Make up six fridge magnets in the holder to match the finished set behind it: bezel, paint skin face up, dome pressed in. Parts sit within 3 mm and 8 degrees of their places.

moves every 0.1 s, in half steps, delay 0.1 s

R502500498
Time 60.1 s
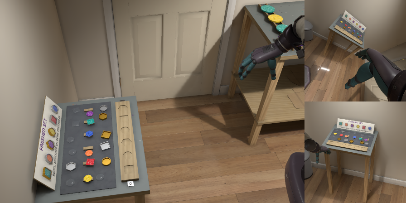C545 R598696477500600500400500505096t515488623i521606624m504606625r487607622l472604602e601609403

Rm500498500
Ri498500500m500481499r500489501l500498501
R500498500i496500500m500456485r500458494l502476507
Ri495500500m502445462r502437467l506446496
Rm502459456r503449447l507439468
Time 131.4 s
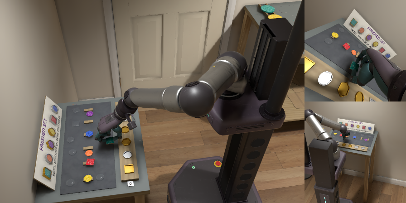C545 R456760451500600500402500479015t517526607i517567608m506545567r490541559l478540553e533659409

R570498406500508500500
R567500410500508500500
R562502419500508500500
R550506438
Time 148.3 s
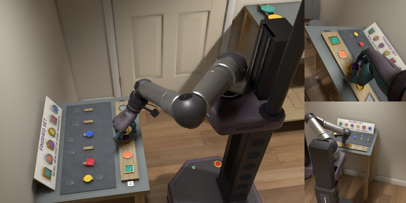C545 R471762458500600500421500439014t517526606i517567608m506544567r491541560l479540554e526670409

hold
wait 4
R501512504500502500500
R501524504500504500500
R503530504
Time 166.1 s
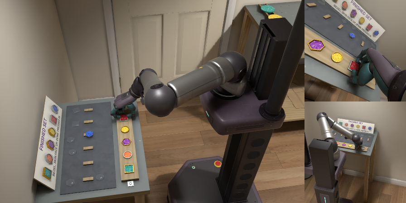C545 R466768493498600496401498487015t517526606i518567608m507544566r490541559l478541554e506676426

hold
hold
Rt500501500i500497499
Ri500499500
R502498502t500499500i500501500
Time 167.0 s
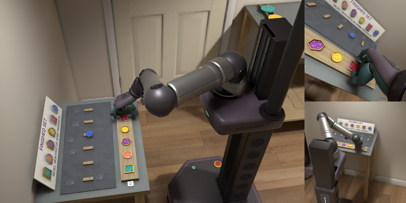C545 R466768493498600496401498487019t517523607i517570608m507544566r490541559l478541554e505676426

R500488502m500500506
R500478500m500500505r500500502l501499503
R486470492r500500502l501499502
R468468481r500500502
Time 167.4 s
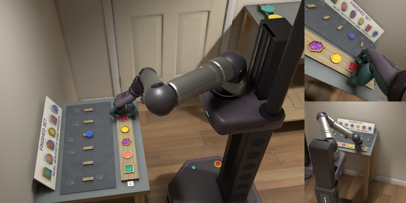C545 R466766493498600496401497487019t517523607i517571608m507544573r490541562l478539558e506675426

R434476461502502500500r500500502l500500501e528478475
R409486446504502497500r500500502e529486472
R390494435e526494473
R384498432504502499500m500500501r500499501
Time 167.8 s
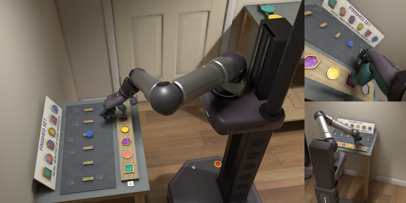C545 R457763487499600496401498488019t517523607i517571608m506543574r490541565l478539559e510671423

R388500435504502499500r500499501
R400502441504500499500
R423504455504500501500
R448506471
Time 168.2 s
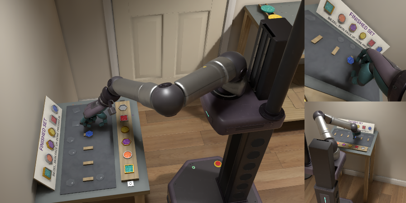C545 R437763475500600499401500488019t517523607i517571608m506543575r490540566l478539559e511670421

R475508484
R491506494
R498504500
R500502502
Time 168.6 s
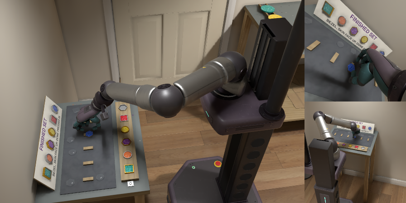C545 R430764471500600500401500489019t517523607i517571608m506543575r490540566l478539559e511671421

hold
hold
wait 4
R502516502500502500500
R502530502e496526499
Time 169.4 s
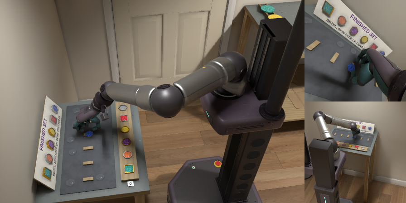C545 R430765471500600500401500488019t517523607i517571608m506543575r490540566l478539559e511672421

R502536502e492530501
R501526504500502500500e496526499
R501514504
hold
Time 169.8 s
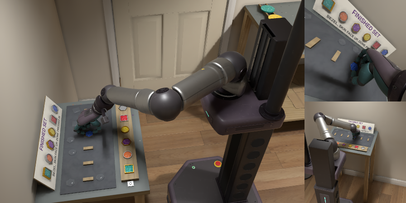C545 R430770471500600500401500489019t517523607i517571608m506543575r490540566l478539559e510676421

hold
Rt500505500i500494500
R502498502
Ri500494500
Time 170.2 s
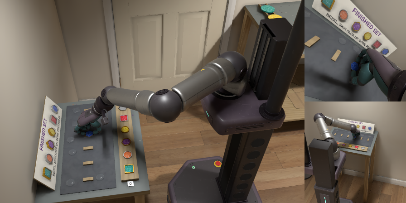C545 R430771471500600500400500490019t517523607i517571608m506543575r490540566l478539559e510677421

Rt499498499i500499499
Rt500501498i501497498m500500498r500500499l501500499
Rm500500497r500500497l501500497
Rt500503499i500497499m500500497
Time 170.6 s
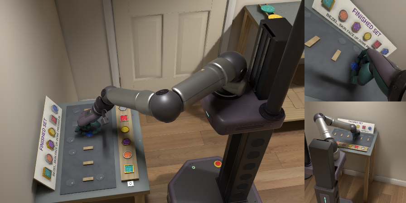C545 R430771471500600500400500490015t517525606i517566608m507543574r490540566l479539559e510677421

R500490502m500500497r500500497
R503480504m500500497r500500497l500500498
R513464514500494500500t500502499m500500497
R528454529500488500500m500500497r500501498l500501498
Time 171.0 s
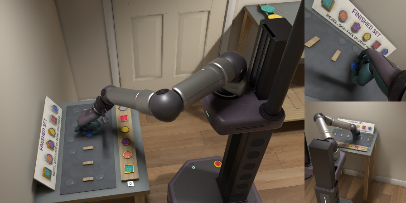C545 R430770471500600500400500490015t517526606i517567608m507544571r490540562l479539556e510676421

R551452556500478500500
R569458579500468500500
R585474594500462500500m500501499r500501499e458496550
R587486598498458498500e448506562
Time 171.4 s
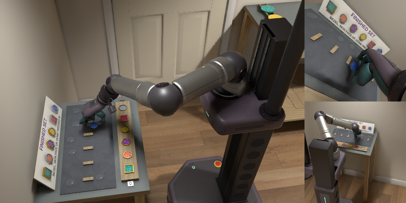C545 R437762479500600501402500479014t517526607i517567608m507544567r490541560l479540554e509671424

R589496597498458498500e442518574
R589498597498460498500
R585502594500462500500
R579504585500464500500
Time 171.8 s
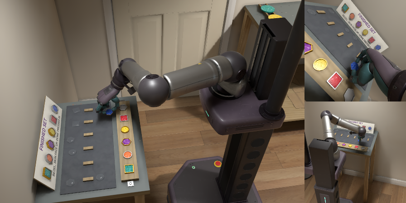C545 R452760496500600500410500456015t518526607i517567608m507544566r490541559l479540554e499673435

R561506566500472500500
R541508545500482498500e476522547
R523510524500490498500e487520527
R510510510e494514511
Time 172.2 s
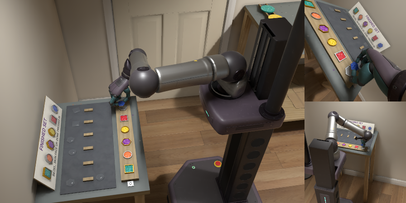C545 R463761508500600500420500440015t518526607i517567608m507544566r490541559l479540554e492676448

Re497506507
hold
hold
hold
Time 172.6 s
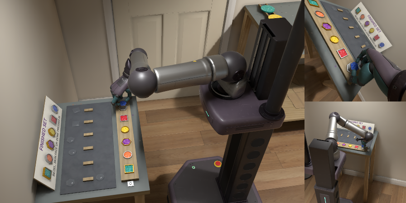C545 R464762509500600500421500439015t518526607i517567608m507544566r490541559l479540554e492677449

hold
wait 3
R500512500500502500500
R500522500500504500500
R500528500
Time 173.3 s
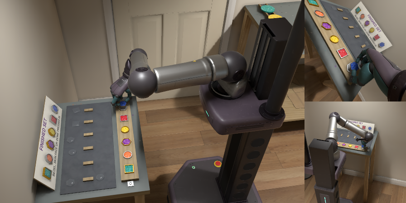C545 R464763509500600500421500439015t518526607i517567608m507544566r490541559l479540554e492678449

R502524502
R502516502
R502510502
R502506500
